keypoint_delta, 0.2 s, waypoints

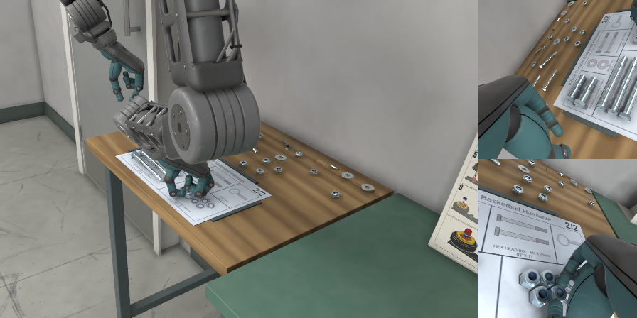R -77 567 895, 0 100 0, 99 0 14, 8, tips 18 31 107, 18 62 108, 7 45 63, -10 43 56. L -265 439 1163, -10 100 0, -99 -10 -6, 4, tips 15 -33 124, 16 -61 126, 6 -44 74, -10 -40 66. Base. Camera 568, 3 46 89, 100 -5 0

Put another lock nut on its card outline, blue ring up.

R500491500493500499507500501t500494500i499505500m500500500r500500500 Lt500500500i500501500m500500500r500499499 B500500500
